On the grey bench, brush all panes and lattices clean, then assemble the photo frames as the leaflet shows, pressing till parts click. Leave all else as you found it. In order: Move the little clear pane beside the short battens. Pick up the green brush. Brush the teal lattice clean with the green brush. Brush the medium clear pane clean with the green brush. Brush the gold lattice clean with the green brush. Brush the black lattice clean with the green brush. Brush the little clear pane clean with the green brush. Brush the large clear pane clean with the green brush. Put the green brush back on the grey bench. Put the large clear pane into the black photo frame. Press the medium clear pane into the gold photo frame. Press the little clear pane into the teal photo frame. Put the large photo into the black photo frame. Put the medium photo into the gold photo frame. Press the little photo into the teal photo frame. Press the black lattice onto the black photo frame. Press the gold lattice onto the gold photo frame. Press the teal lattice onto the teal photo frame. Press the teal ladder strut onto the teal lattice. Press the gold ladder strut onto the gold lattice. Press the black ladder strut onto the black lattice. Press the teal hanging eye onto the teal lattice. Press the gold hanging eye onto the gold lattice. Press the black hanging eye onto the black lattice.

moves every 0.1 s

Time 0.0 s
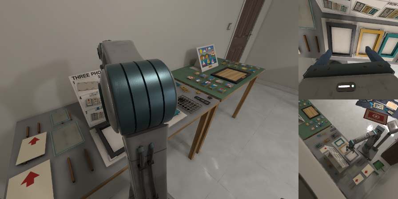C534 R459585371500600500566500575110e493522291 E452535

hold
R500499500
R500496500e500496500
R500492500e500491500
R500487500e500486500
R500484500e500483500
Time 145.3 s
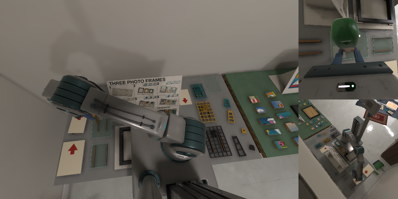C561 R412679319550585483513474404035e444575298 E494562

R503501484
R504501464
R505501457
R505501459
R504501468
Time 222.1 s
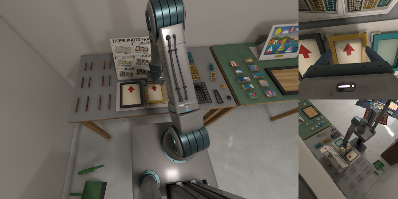C561 R505686384498599512599500511110e508548345 E494562

R500468500e492479477
R500480500e493487484
Re496496494
hold
hold
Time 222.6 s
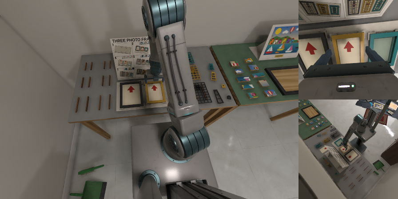C561 R505679384498599512599500511110e506542339 E494562

hold
R514494506501515502487
R528489512501530504500
R537487514501537505500
R537489512501537505500
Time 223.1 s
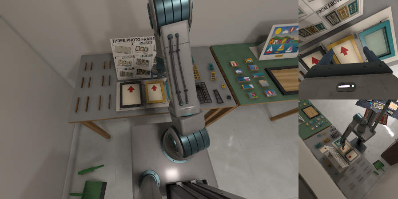C561 R516675389498599514595506471097e509541339 E494562

R538491511502538505500
R539493510502538506500
R540494510501537506500
R539495510501537506500
R538497511501537506500
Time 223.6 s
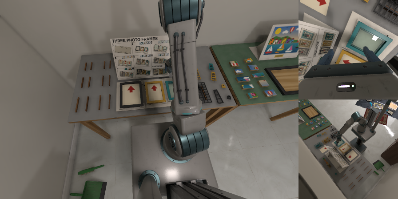C561 R536672394498599517555515418097e516540340 E494562

R538499511501537507500
R536501513501536507500
R534503514502536507500
R531504517502537507500
R529505519501537507500
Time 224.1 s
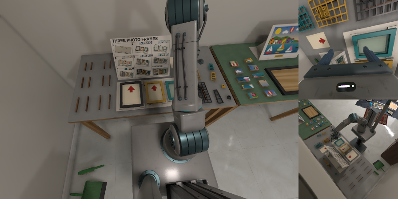C561 R554673402498598520490520402097e522546347 E494562

R525507523501536507500
R521509526501536508500
R516510530502537508500
R512511534502537508500
R505513539502537508500
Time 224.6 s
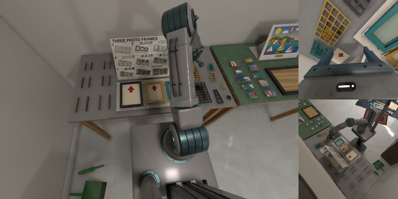C561 R563678417498597523430515430097e521559356 E494562

R500515543501537509500
R494517548501536509500
R489517551502534508500
R485516548502529507500e491545515
R485513541502524506500
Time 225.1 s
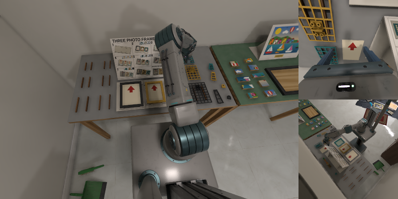C561 R558686441497597525402502481097e517581365 E494562

R490508525501514504500
hold
hold
hold
hold
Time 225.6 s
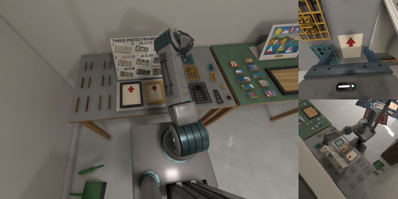C561 R556688446497597525401500489097e517587367 E494562

hold
hold
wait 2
R495507500488500499500
R491514498477500498500
R492523497479501497500
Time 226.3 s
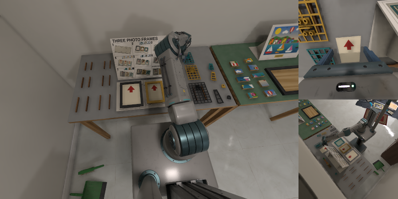C561 R554691445499600506401500489097e518596369 E494562

R497525497489501498500
R499522498
R499517500
R500510501500500500500
hold
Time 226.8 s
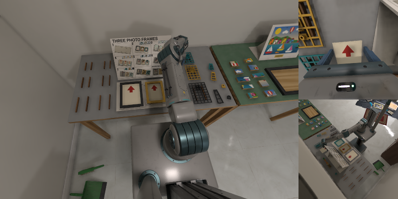C561 R554700445500600500401500489097e522607370 E494562

R500502500
hold
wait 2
R500501500500500500489
hold
hold
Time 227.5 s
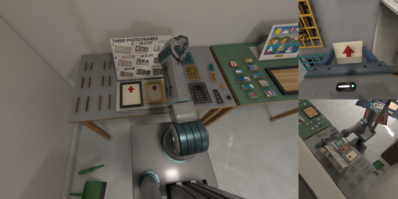C561 R554700445499600500401499490089e522607370 E494562

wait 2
R500501500500500499496
R500500500
R500494500
R500487500500500500490
R500482500
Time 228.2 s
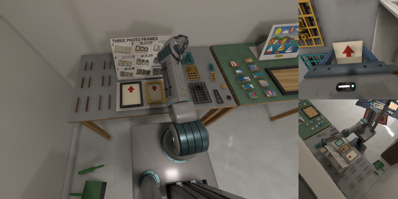C561 R554698445500600500401500490089e521605370 E494562

R500481500
R500481500
R500481500
R500488500
hold
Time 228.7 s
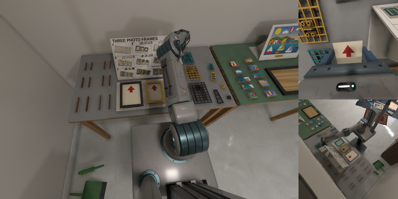C561 R553689445500600500401500490089e520599370 E494562

R500500500
hold
hold
hold
R517498490501489500500
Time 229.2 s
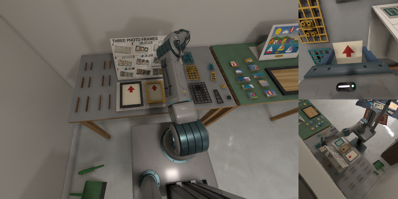C561 R553689445500600500401500490089e520599370 E494562

R533495479501477500500e505480498
R543493471501469500500e509475497
R541493469501465499500
R535494469501463499500
R529494470501462499500
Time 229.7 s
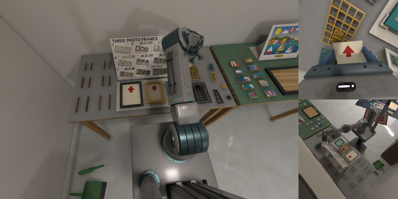C561 R572686432500600503420502440089e525586368 E494562

R522495471500462499500
R516495472500462499500
R508496473501462498500
R503497475501463498500
R497498476501463498500
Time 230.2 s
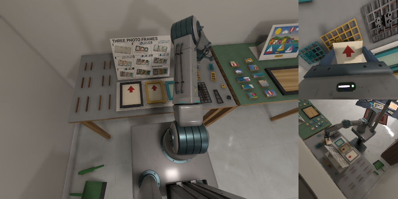C561 R579684416500600505481505402089e531572363 E494562

R493498477501463498500e506476489
R488498477501462498500e504477488
R484499478501462498500e504478488
R480500479501463498500e505478487
R478501479501463497500
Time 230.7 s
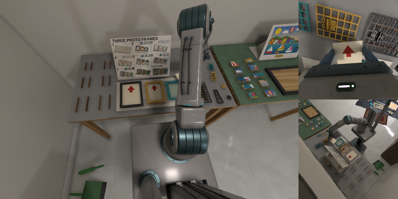C561 R571683405499600508546508412089e534559357 E494562

R474502480501463497500
R472502481501462497500
R470503481501463497500
R469503481501463497500
R468504481501463497500
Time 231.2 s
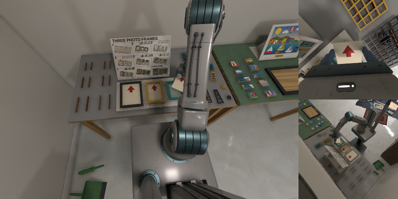C561 R556685395499599511592505460089e537550351 E494562

R468505481502463496500
R468505482502464496500
R470505483501467497500
R481503490500479498500
R493502496
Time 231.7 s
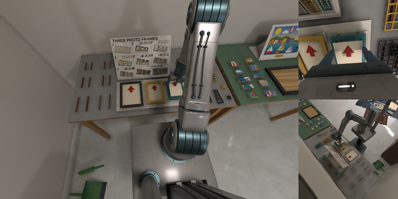C561 R543687387498599512599500510089e538547348 E494562

R499500500
hold
hold
R501500500501500500500
hold
R500500500
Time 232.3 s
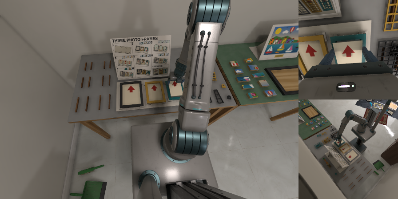C561 R543687387498599513599500511089e538547348 E494562

hold
hold
hold
R500504500499500504500
R500507500499500507500
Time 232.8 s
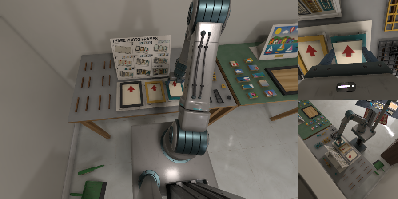C561 R543687387498599513599501511089e540547348 E494562

R502509500500500506500
R501509500
R501506500
R503503501
hold
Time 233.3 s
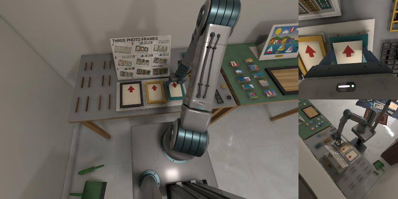C561 R544691387491599512599507511089e547551349 E494562

hold
R499502499500500496500
R499504499500500493500
R498505498501499494500
R499504498
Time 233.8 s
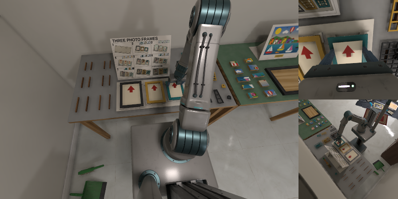C561 R544692387498599513599501512089e541551351 E494562

hold
R500501499499500500514
R500501499500500500513
hold
hold
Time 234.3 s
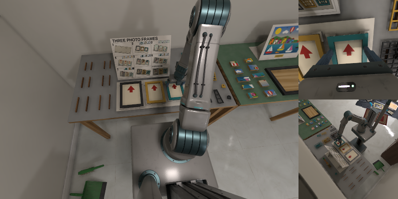C561 R544693387498599513599501512102e541551351 E494562

R500498500
R500487500
R500475501
R500467501
R500468500
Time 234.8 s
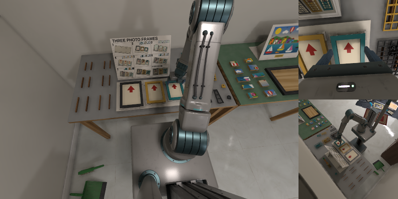C561 R544684387498599514599500512102e539545346 E494562

R500480500
R500493500
hold
hold
hold
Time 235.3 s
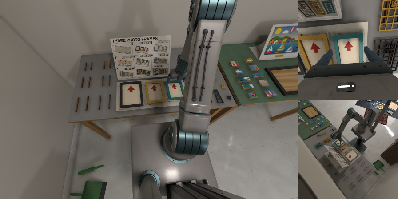C561 R544679387498599513599501512102e537541343 E494562

R525497499497500499460
R551495498495501499460
R566497497495501500471
R565501496495500500500e530510504
R561506497495500499500e527515508
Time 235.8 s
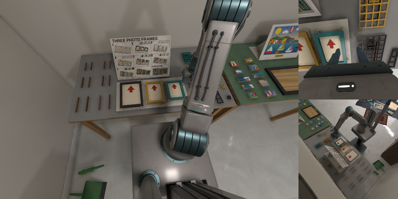C561 R567678386499600507599501511052e547544343 E494562

R558510498495500499500
R553513497495501499500
R544513497496501499500
R524508498
hold
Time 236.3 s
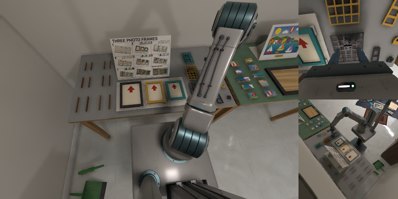C561 R590684385500600499599500511052e559553347 E494562

hold
hold
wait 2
R500500500
hold
hold
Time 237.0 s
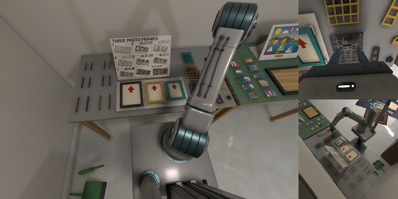C561 R591684385500600499599500510052e560552347 E494562

R499510500
R497519499500499500500
R497523499
R498519499
R499515500501500500500
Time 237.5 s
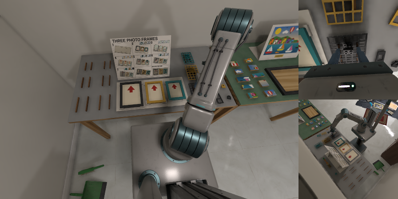C561 R590693385500600499599500511052e562558350 E494562

R500512500
R500508500
hold
hold
R500499500500500500460
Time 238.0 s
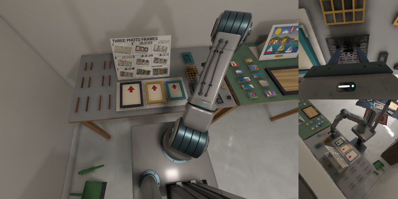C561 R590695385500600500599500511052e563560351 E494562

R500499500500500500460
R500500500500500500465
R500500500
R500498500
R500489500
R500479500
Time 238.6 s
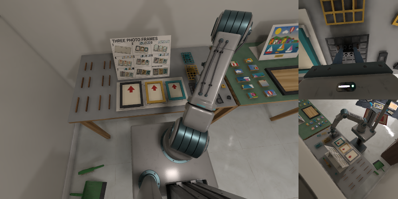C561 R590694385500600500599500511033e562559350 E494562

R500473500
R500474499
R500483500
hold
hold
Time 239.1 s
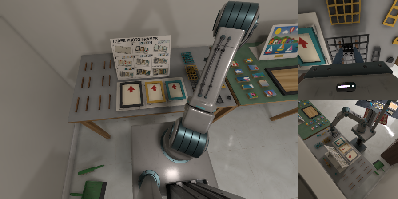C561 R590684385500600500599500511033e560552346 E494562

hold
R474497498
R449494496
R434492495
R434493495
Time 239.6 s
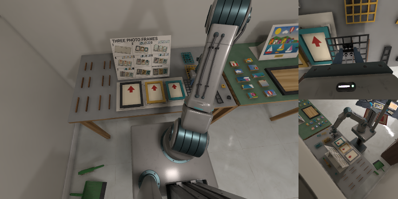C561 R573682383500600500599500511033e550547346 E494562

R436495495
R436497494
R435498495e455493496
R435499495e454495495
R436499495e455497494
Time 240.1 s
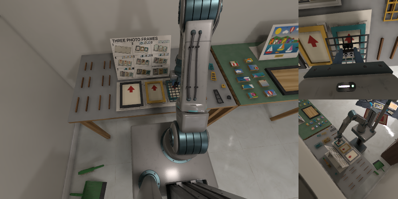C561 R540680380500600500599500511033e527543344 E494562

R436501495
R436502495
R435504495
R435505495
R436506495
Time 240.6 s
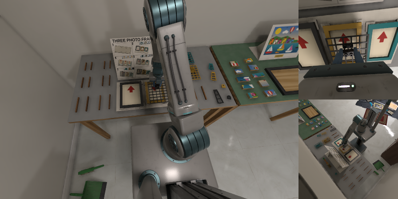C561 R510682378500600500599500511033e504544340 E494562

R436507495
R437508495
R438509495
R441509495
R447509496501500501500
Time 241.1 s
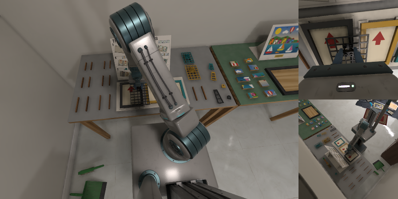C561 R475686374501600499599499511033e483550334 E494562

R457508497
R475505498
R491501500500500500500
hold
hold
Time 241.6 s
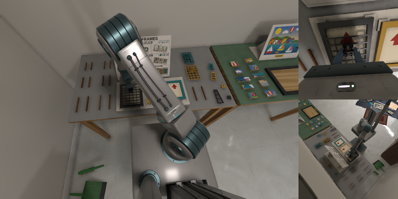C561 R463688374500600500599500511033e476554331 E494562

hold
hold
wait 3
R499500506501500501500
R497501512502500503500
R496502516502500504500
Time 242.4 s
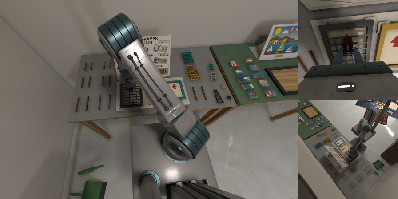C561 R462688376499600501599501511033e477554332 E494562

R496501515502500504500
R497500510
R499500504501500501500
R500504500
R501507499
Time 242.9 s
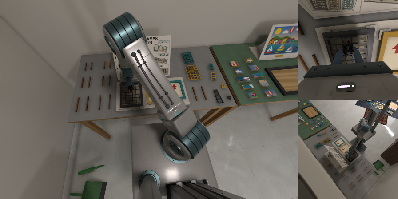C561 R461689380495600504599505511033e479556335 E494562

R503506498
R504502496
hold
R502500498
R501503500499500498500e492504497
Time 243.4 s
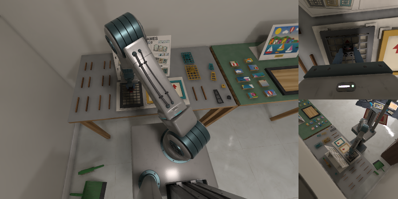C561 R462691379495600504599505511033e480556336 E494562

R501504500498500497500e487508496
R499505500498500496500e486510496
R499505500498500496500
R500507500
R499508500
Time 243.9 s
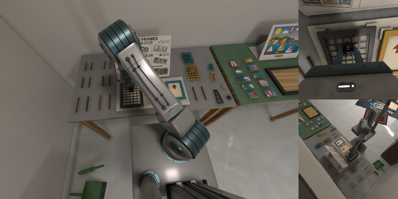C561 R462694379501600500599499511033e474560335 E494562

R499507500
hold
R500504500
R500501500
R500498500
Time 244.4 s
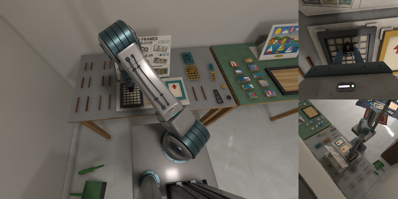C561 R462694379500600501599500511033e474560335 E494562

R499496500
hold
R500497500499500500500
hold
hold
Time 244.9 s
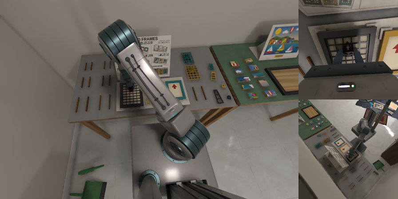C561 R462693379501600500599499511033e474560334 E494562

hold
R500501499
R500503500500500500516
R500503500
hold
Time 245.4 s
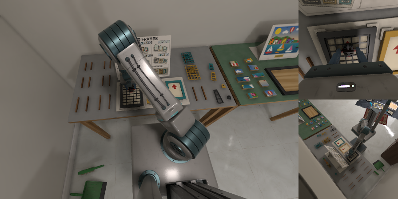C561 R462694379501600500599499511049e474560335 E494562

hold
R500498500
R500488500
R500477500
R500470499
R501471500
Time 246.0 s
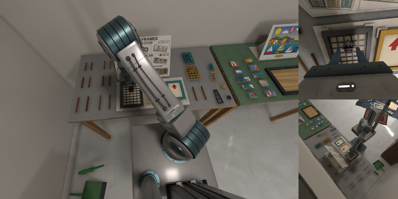C561 R462686379500600500599500511049e475555331 E494562

R501482500
hold
R500500500
hold
R504499501500500500503
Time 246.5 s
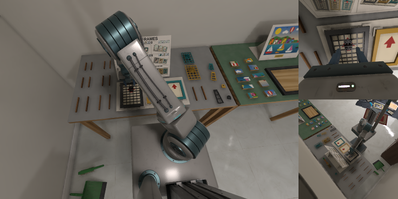C561 R462682379501600500599499511049e476552329 E494562

R524496508
R545493516
R559493519
R560493517500501500500
R560494515e532493515
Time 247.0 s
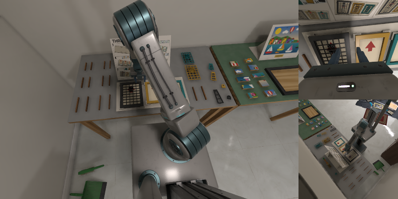C561 R483679386500600500599500510052e489548336 E494562

R560495514
R561496514
R561497514
R561498513
R561499514
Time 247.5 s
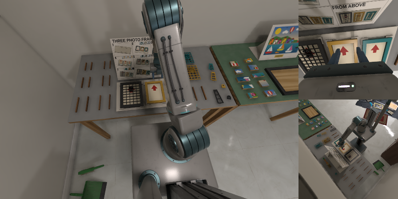C561 R511677393500600501599500510052e507546344 E494562

R561500515499501500500
R560501516
R559502518
R559503520e531514514
R558504522
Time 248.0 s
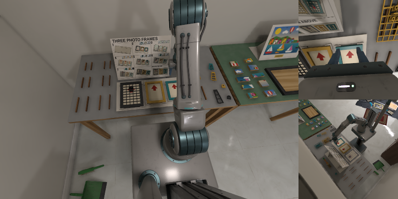C561 R545678403500600500600500509052e526551351 E494562

R557505525
R555505529
R553507531
R549508534
R545508535
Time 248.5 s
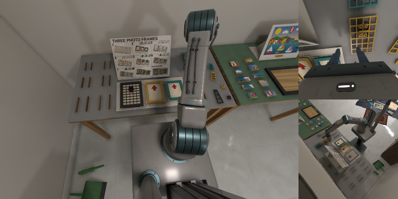C561 R573681418500600499600500509052e542565359 E494562

R539507534501501500500
R531506530
R517504518
R506502507
hold
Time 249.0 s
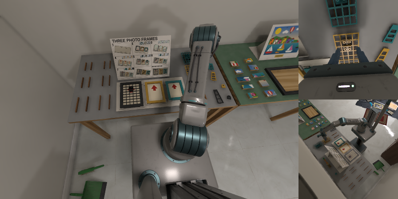C561 R585683430499600500600501509052e551579363 E494562

R499499500500500499500
hold
hold
hold
hold
hold
